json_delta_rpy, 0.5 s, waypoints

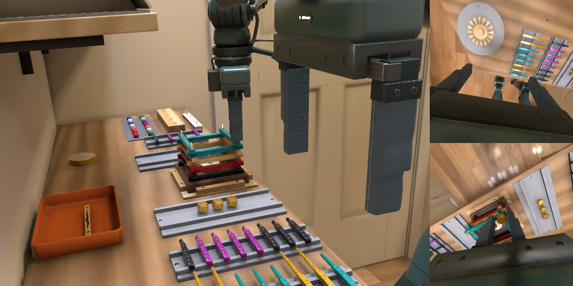R 467 -221 98, 0 0 -100, 26 97 0, 27. L 532 207 201, 0 0 -100, 0 -100 0, 110. Base. Camera 695 470 322, -25 -91 -32, -96 28 -6

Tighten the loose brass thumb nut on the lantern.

{"right": {"position": {"x": 0.0, "y": -0.3, "z": -0.1}, "rotation": {"roll": 0.1, "pitch": 0.0, "yaw": 46.2}, "grip": 0.10}, "left": {"position": {"x": 0.1, "y": 0.0, "z": -0.1}}, "base": {"forward": 0.0, "left": 0.1, "turn_left": 0.0}}
